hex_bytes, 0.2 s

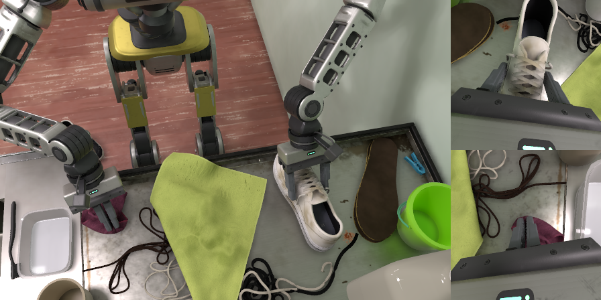R -220 834 238, 24 84 -49, -90 0 -43, 5. L 215 796 310, 18 82 -54, -95 0 -31, 69. Camera 1741, 3 89 45, 100 -4 0

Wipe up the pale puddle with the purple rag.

7C873B7F0800800800EFC80080180080080080075E
